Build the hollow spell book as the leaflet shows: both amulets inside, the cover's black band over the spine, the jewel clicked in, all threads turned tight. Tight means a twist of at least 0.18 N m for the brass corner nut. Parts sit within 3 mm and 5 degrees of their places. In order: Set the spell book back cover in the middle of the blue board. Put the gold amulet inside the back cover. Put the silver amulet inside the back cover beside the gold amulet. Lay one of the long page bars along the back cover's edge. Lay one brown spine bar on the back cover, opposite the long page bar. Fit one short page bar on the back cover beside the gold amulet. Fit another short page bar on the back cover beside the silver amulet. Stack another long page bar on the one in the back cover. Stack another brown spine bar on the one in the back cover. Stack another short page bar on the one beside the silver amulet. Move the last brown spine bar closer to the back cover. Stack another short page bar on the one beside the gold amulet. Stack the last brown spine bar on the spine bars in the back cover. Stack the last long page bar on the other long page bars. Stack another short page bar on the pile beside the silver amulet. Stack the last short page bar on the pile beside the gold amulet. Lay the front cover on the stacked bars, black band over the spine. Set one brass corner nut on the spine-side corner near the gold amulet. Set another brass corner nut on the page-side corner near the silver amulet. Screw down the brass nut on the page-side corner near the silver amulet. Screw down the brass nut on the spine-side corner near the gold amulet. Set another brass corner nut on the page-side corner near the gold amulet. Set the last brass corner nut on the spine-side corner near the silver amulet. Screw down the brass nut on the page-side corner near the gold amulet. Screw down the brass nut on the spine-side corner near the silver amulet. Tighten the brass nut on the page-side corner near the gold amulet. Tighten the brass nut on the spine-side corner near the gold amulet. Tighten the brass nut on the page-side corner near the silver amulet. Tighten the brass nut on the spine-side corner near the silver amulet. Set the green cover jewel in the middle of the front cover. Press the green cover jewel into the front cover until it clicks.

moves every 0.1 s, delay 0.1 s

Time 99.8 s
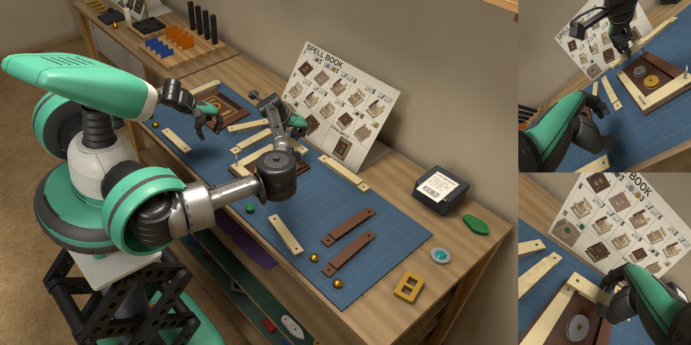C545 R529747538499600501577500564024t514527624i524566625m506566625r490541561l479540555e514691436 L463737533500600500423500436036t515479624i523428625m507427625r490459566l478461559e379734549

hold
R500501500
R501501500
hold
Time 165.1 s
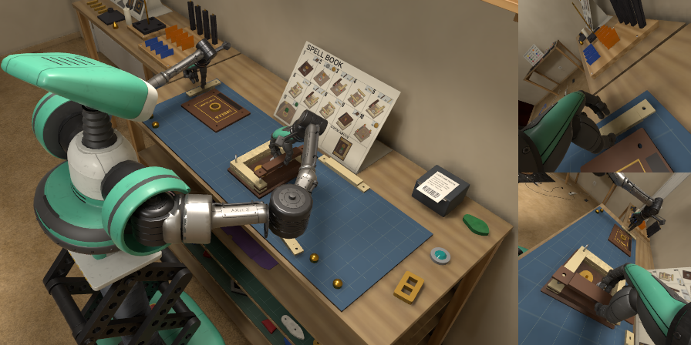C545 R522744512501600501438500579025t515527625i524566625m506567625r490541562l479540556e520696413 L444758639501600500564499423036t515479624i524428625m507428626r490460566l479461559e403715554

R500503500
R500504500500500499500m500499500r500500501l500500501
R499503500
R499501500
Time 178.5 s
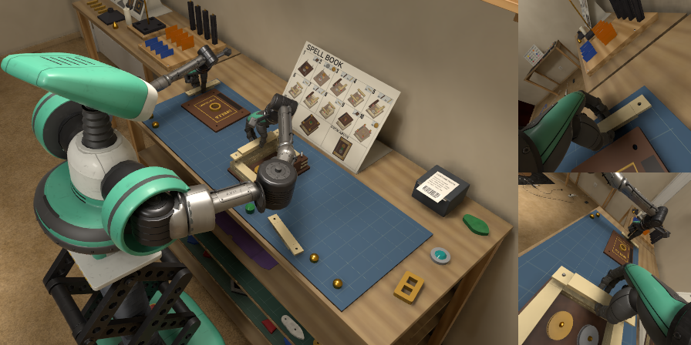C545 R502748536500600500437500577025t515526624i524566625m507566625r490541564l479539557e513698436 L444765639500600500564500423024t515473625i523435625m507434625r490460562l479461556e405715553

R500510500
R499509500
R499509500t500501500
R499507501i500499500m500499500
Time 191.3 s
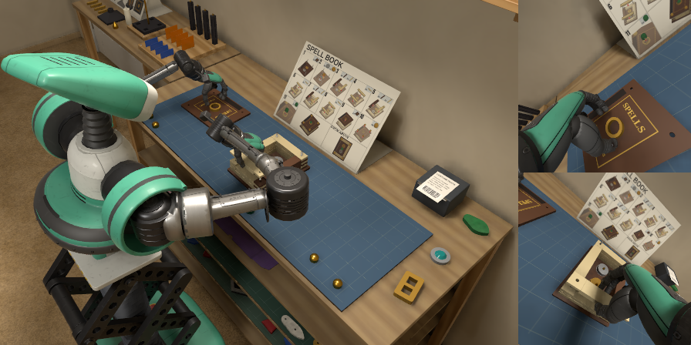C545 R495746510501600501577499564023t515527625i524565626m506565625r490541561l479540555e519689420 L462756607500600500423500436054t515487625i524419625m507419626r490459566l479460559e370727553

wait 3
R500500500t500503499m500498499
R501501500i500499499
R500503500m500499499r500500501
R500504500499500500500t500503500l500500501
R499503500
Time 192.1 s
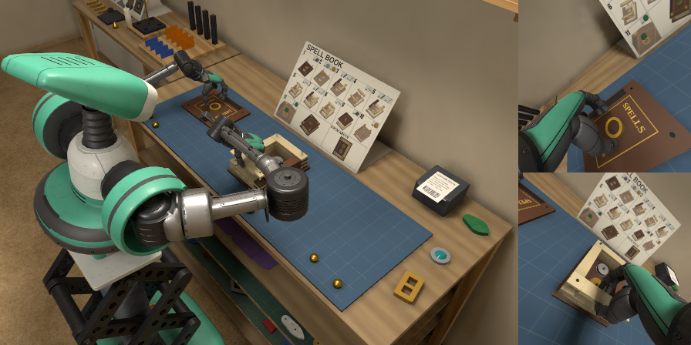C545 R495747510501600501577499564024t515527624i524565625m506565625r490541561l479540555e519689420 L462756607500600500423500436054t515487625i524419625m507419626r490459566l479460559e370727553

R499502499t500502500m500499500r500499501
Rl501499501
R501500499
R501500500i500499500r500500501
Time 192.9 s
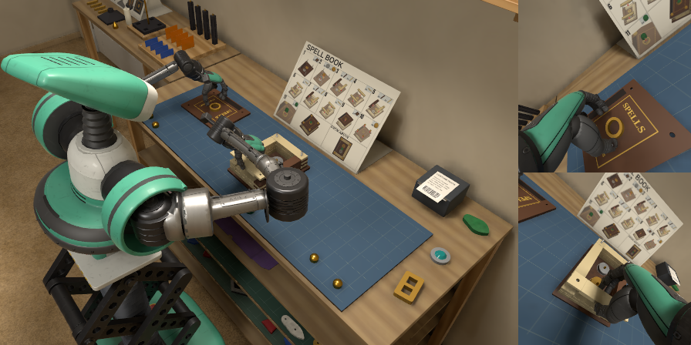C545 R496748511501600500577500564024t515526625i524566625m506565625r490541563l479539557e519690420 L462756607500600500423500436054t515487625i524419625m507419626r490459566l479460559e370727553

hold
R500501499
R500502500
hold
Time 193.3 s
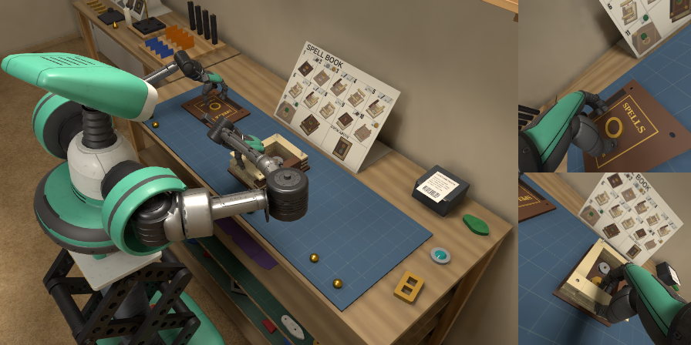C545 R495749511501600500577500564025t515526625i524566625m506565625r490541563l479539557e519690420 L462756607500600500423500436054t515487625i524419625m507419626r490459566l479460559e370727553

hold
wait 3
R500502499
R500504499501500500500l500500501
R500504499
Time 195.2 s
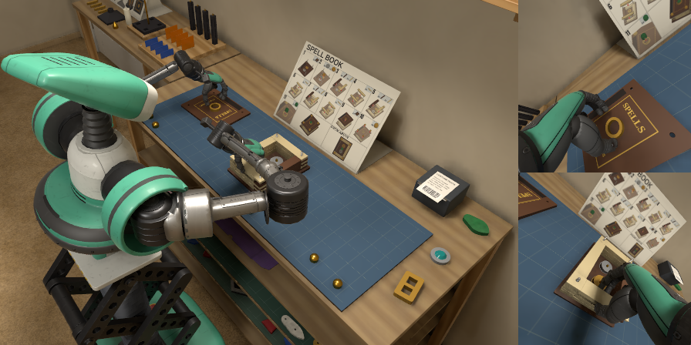C545 R495752511501600501577499564025t515526625i524566626m506566625r490541563l479539558e519692420 L462756607500600500423500436054t515487625i524419625m507419626r490459566l479460559e370727553

R499503499
R499503499
R500504499t500501500i500499500
R500504500i500499500m500499500
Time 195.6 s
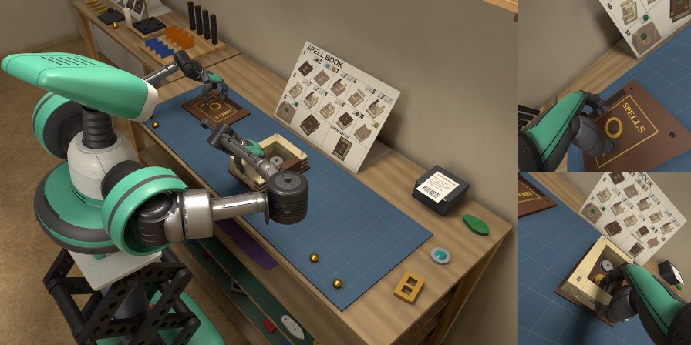C545 R495753510501600501577499564024t515527625i524566626m506566625r490541563l479539558e519693420 L462756607500600500423500436054t515487625i524419625m507419626r490459566l479460559e370727553

R500503500t500499500i500501500m500501500
R500501500t500498500
Rt500497500i500502500m500502500
Rt500497500i500503500m500503500
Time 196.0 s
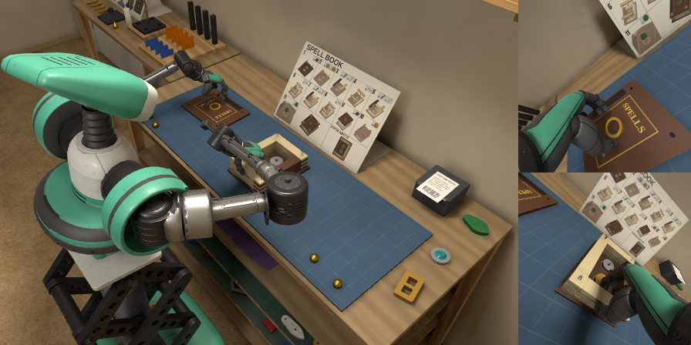C545 R495754510501600501577499564026t515526625i524567626m506567626r490541563l479539558e519693420 L462756607500600500423500436054t515487625i524419625m507419626r490459566l479460559e370727553

Rt500495500i500506500m500506500
Rt500495500i500506500m500506500r500500501l500500501
Rt500497500r500500502
Rl500500501
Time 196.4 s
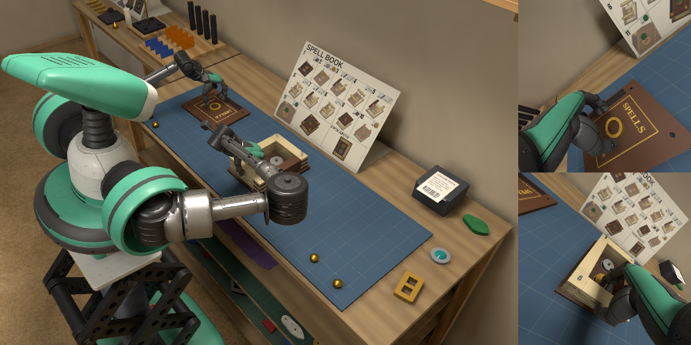C545 R495754510501600501577499564035t515522625i524572626m506571626r490541564l479539558e519693420 L462756607500600500423500436054t515487625i524419625m507419626r490459566l479460559e370727553

hold
Ri499500500r500500501
hold
R500498500 L500500500
R500492500 L500503500
R501484499500499500500t500503500i500497500m500497500e501490496 L500507500500501499500
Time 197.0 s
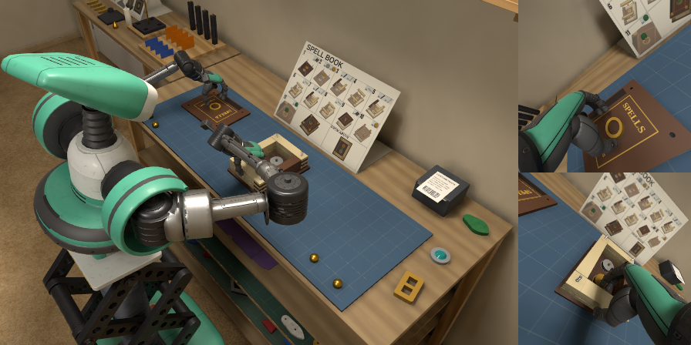C545 R495754510501600501577499564040t515520625i523574626m506574626r490541566l478539559e519693420 L462756607500600500423500436054t515487625i524419625m507419626r490459566l479460559e370727553

R503471494500496500500t500506499i500497499m500497499e503483487 L499512500
R507461487500492500500t500502500i500498500m500498500e504481476 L499513500t500495500i500503500m500503500
R518470471500484500500e506489447 L500512499t500493500i500508500m500509500
R528485456500475501500e501497423 L501507500i500511500m500511500
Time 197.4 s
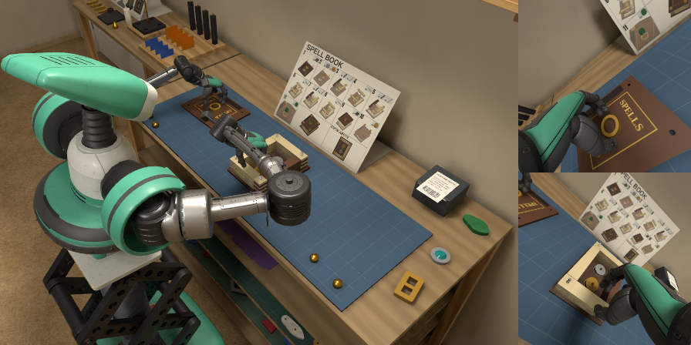C545 R498741507501600501571499571034t515523624i523572625m506572625r490541566l478539559e520687415 L461761607501600500423500437050t515485625i524420625m507420626r490459566l479460559e370729552

R532496448500470501500e493503410 Lt500495500i500505500m500506500
R532499447501469501500e482505416 L500500499500500500500t501500500i500502500
R532500448501469501500 Lt501495499m499502498
R532498450500470500500 Lt501491498i499504499m499504498r500500497l500500498
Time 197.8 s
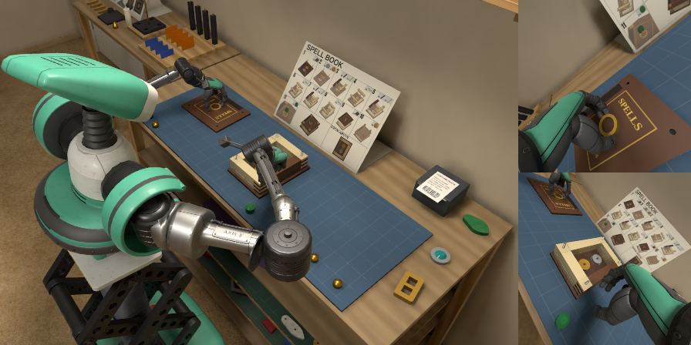C545 R511739484500600501534499594035t515522625i523572626m506572626r490541566l478539559e517688380 L462763607501600500423500437040t515482625i524427626m507428626r490459566l479460559e370729551

R531501450500470500500 Lt501488498i499505499m500505498
R532501451500470500500 Lr500500497l501500497
R533501450500470500500 Lt500489498i500507499m500506499r500500497
R533501448500469501500 Ll501499498
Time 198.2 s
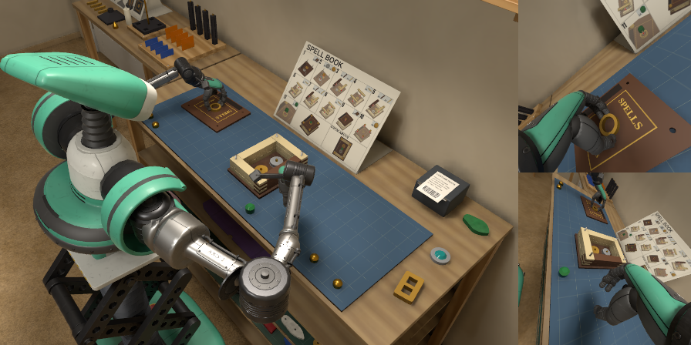C545 R524739463500600502491498600035t515522625i523572626m506572626r490541566l478539559e506690359 L462763607501600499423500437037t515480624i524428625m506428625r490459563l479460557e370729551

R533500447500468501500 Lr500500497l500500498
R532501448499468500500
R528514456499473500500 Li499506499r500499497l500500498
R521530466499479501500
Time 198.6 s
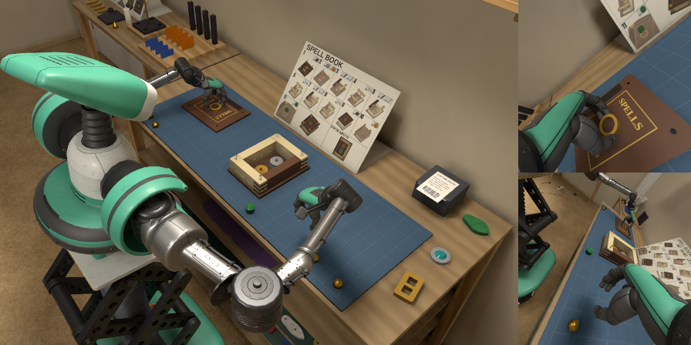C545 R538740441500600503449498586035t515522625i523572626m506572626r490541566l478539559e502690355 L462763607501600500423500437037t515481624i524428625m506429625r490459560l479460554e370729551

R512539480498487501500 Lr500499497l500499498
R505539492498494500500
R501530499
R500518499 Lr499499499l500499499
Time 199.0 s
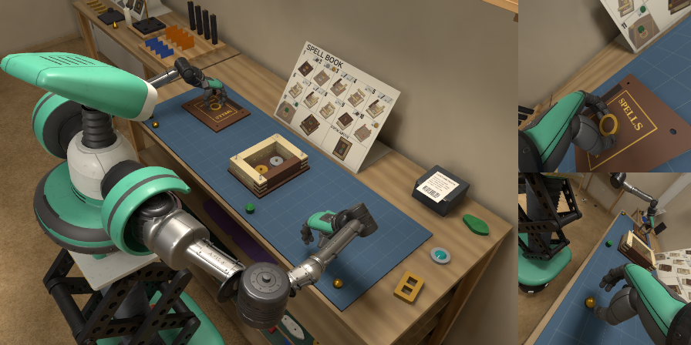C545 R542756434498600501436498577035t515522625i523572626m506572626r490541566l478539559e505692358 L462763607501600500423500437037t515481624i524428625m506429625r490458557l478459552e370729551

R499508500
hold
R500500500
hold
R500500500
hold
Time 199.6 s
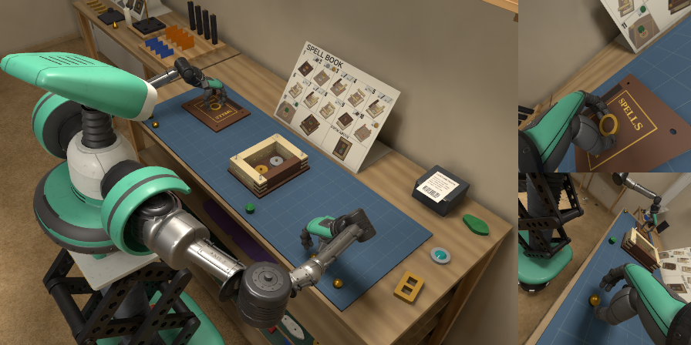C545 R542759433499600501436499577035t515522625i523572626m506572626r490541566l478539559e505693359 L462763607501600500423500437037t515481624i524428625m506429625r490458556l478458551e370729551

hold
R500503499500500499500 L500492500
R500507499500500498500 L500482500
R499511499500500498500 L500465500
R499514499t500503500i500496500m500497500 L502453497500502500500
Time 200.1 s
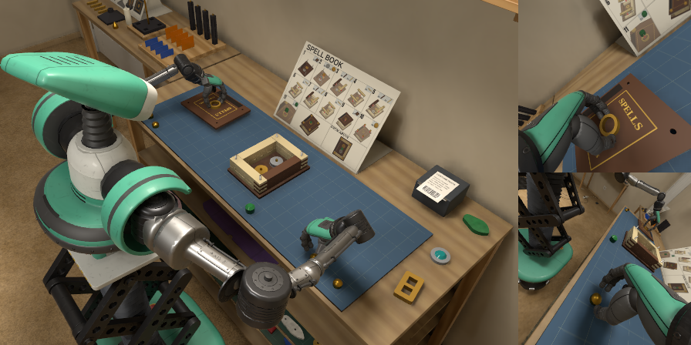C545 R543761433501600500436500577035t515522625i523572626m506572626r490541566l478539559e505693359 L462758607501600500423500437037t515480624i524428625m506429625r490458556l478458551e370728552

R500512499t500509500i500491500m500491500 L509451486500508500500
R500508500t500503499i500498499m500498499 L517459472500515500500
Rt501508498i500496499m500496499r500500499l501500499 L525476459500523500500
Rt500500499i500495500m500496500r500499500l500500501 L530491451499528500500
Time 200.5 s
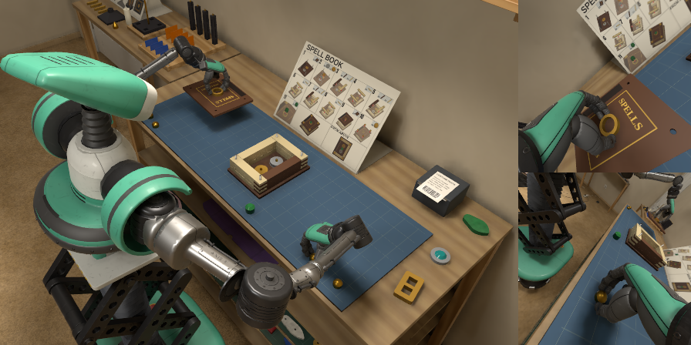C545 R542766433501600500436500577024t515527624i523566625m506567625r490541566l478539559e505694359 L467739599501600500414501449037t515480624i524428625m506429625r490458556l478458551e373723555

Rt500498500i500496500m500496500l500500501 L533499447499530500500
Ri500502500m500495500r500500501 L533500446500530500500
R500500499t501504499i500500499m500500499 L533500446500530500500
Rt501509499i500497499m500498499r500501498l501500498 L533499446499530500500
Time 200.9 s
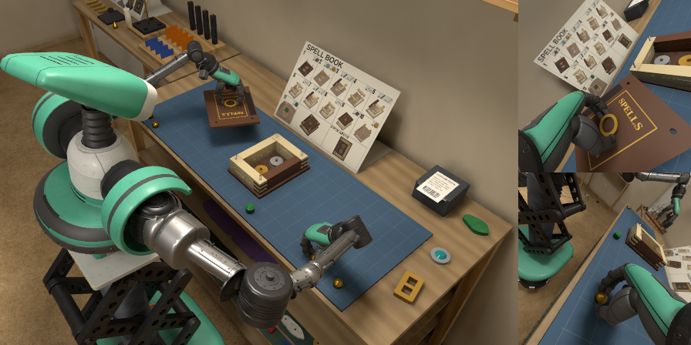C545 R542766433501600500436500577022t515526624i524564625m506563625r490540566l478539560e505694359 L478739579500600500401500486037t515480624i524428625m506429625r490458556l478458551e382725554

Rr500500497 L533499447499530500500
Rt500504500m500497499l501500497 L533499447499530500500
Rt500505498i499496499r500500497 L532499447500529500500
Rr500500497l500500497 L532499447500529499500
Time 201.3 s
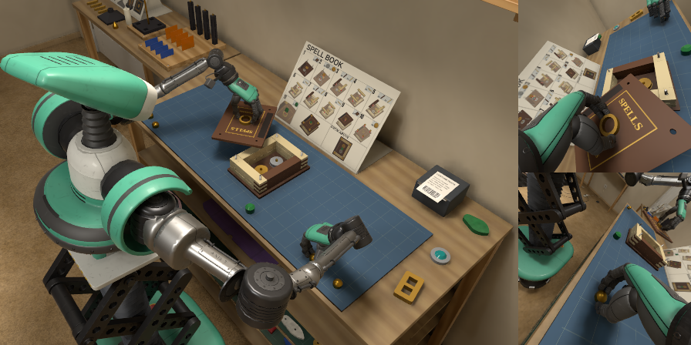C545 R542766433501600500436500577020t515529624i524564625m506563625r490540564l479539558e505694359 L492739556499600499405499531037t515480624i524428625m506429625r490458556l478458551e397725551

Rt500507498i499495499m500496498r500500497 L532500448499529499500
Rm500496499r500500497l500500498 L531500450499528500500
Rr500500497l500501498 L526501457500524500500
L520503466500519500500
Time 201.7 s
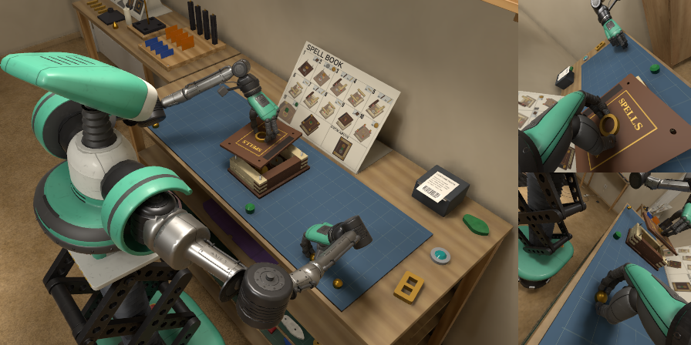C545 R542766433501600500436500577019t515529624i524563625m506562625r491540560l479539555e505694359 L506739534499600499426500568037t515480624i524428625m506429625r490458556l478458551e415722544

L512506480500511499500
Rt501507499r499501499l500501498 L504509492500505499500
L500507499
hold
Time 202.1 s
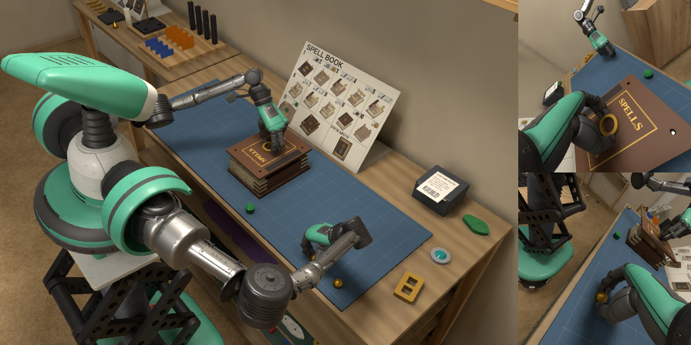C545 R543766433501600501436500577019t515528624i524563625m506562625r490540558l478541552e505694359 L512742524499600500441500581037t514480624i524428625m506429625r490458556l478458551e422721539

Rr500501499 L500499500
hold
hold
Rr500502499
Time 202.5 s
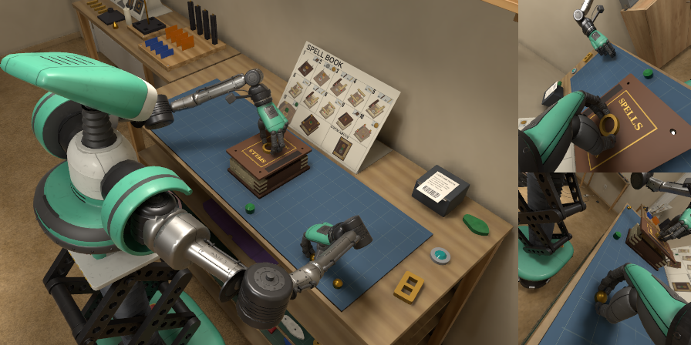C545 R542766433501600501436500577019t515529624i524563625m506562625r490541557l478541551e505694359 L512743524500600500441500581037t514480624i524428625m506429625r490458556l478458551e422721539

hold
hold
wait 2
L499500500500499499500
L499501501
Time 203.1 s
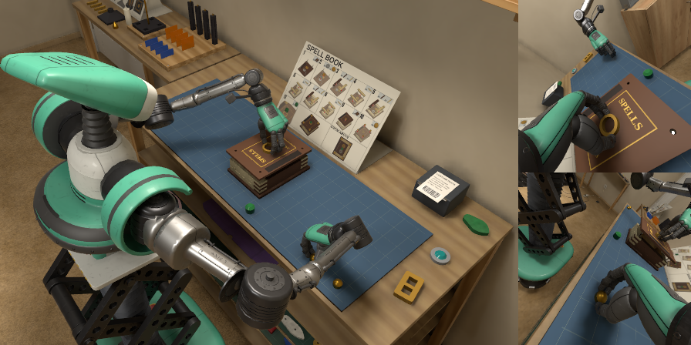C545 R542766433501600500436500577019t515529624i524563625m506562625r490543556l478541551e505694359 L512742524500600500441500580037t514480624i524428625m506429625r490458556l478458551e422721539

L499502501
L500503500
L499503500
L499501501
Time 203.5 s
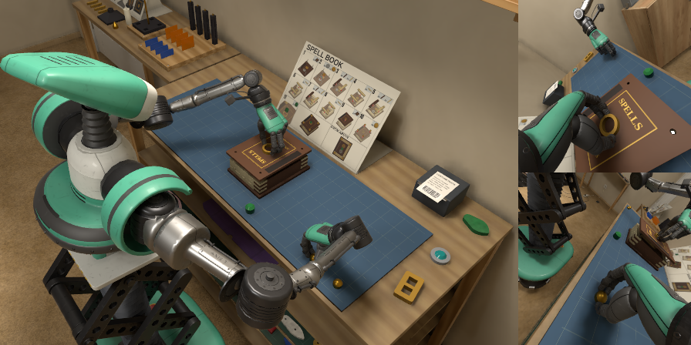C545 R542766433501600500436500577019t515528624i524563625m506562625r490543556l478541551e505694359 L512744524501600500440501580037t514480624i524428625m506429625r490458556l478458551e421722539

L499500501
L500500500
L500501499
L501501498
hold
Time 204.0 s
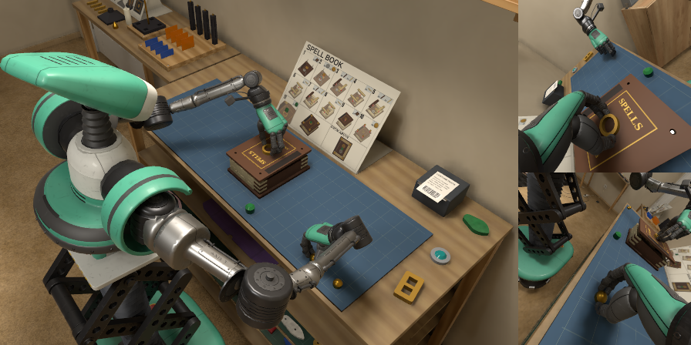C545 R542766433501600500436500577019t515528624i524563625m506562625r490543556l478541551e505694359 L512744524501600500440501580037t515480624i524428625m506429625r490458556l478458551e421722539

hold
L500500501
L499500502t500489498i498507498m501505499r500499500
L499501501
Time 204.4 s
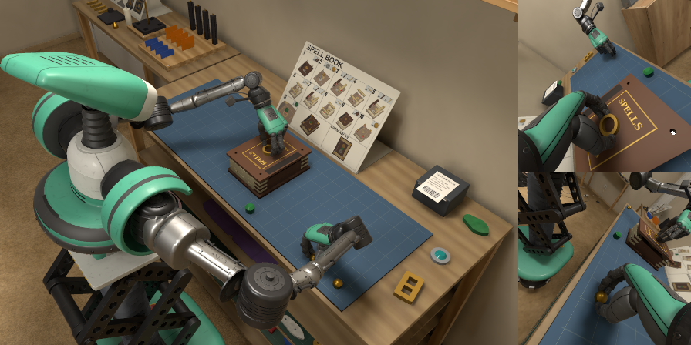C545 R542766433501600500436500577019t515528624i524563625m506562625r490543556l478541551e505694359 L512745524501600500440501580037t514480624i524428625m506429625r490458556l478458551e421722538

L499502500
hold
hold
hold
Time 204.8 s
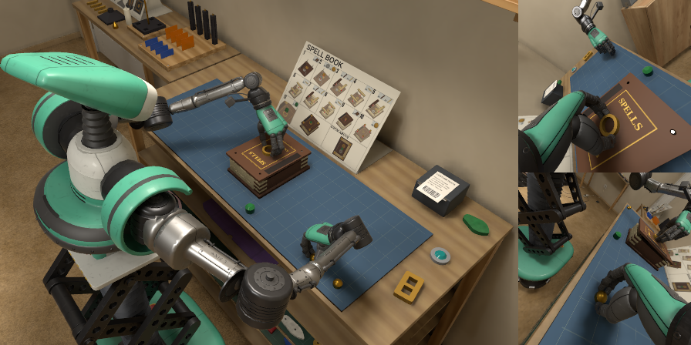C545 R542766433501600500436500577019t515528624i524563625m506562625r490543556l478541551e505694359 L512746524501600500440501580037t514481624i523428625m507429625r490457556l478458551e421723539

hold
hold
L500502500500500499500
L500506500t501492499i500505499m500504499
L500507500t500497500i500502500m500501500
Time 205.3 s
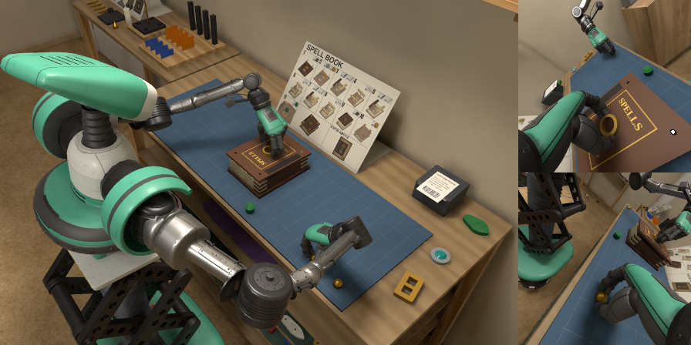C545 R542766433501600500436500577019t515529624i524563625m506562625r490543556l478541551e505694359 L512746524501600500440501580037t514481624i523428625m507429626r490457556l478458551e421723539

L500506500t500501500i500499500m500499500
Lt500501500
Lt500502500i500498500m500498500
Lt500502500i500497500m500497500
Lt500505500i500494500m500493500r500501501l500501501
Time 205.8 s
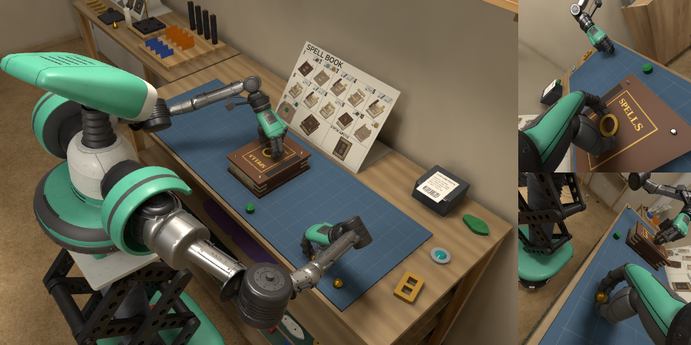C545 R542766433501600500436500577019t515528624i524563625m506562625r490543556l478541551e505694359 L512748524501600500440501580040t514483624i523427625m507428626r490457556l478458551e420724538

Lt501504500m500493500r500500503l500500503
Lt501502500i500496500m499495500r500501504l500501504
Lr500501503
Lr500503504l501502504
